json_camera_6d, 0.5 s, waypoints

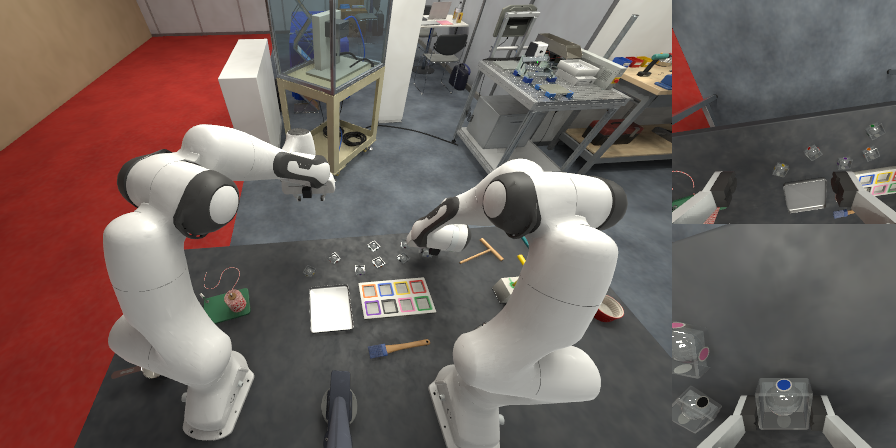R 382 113 1068, -7 66 75, 99 13 -2, 39. L -101 -104 1019, 6 67 74, 100 -1 -7, 80. Camera 1730, 0 -65 -76
{"right": {"position": [0.382, 0.113, 1.068], "rotation": [0.108, -0.742, 0.661, 0.992, 0.128, -0.019], "gripper": 0.039}, "left": {"position": [-0.101, -0.104, 1.019], "rotation": [0.037, -0.740, 0.672, 0.997, -0.015, -0.071], "gripper": 0.080}}

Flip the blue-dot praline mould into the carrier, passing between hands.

{"right": {"position": [0.366, 0.078, 1.014], "rotation": [-0.055, -0.806, 0.589, 0.921, 0.187, 0.341], "gripper": 0.029}, "left": {"position": [-0.066, -0.091, 0.993], "rotation": [-0.012, -0.657, 0.754, 0.938, -0.269, -0.220], "gripper": 0.070}}
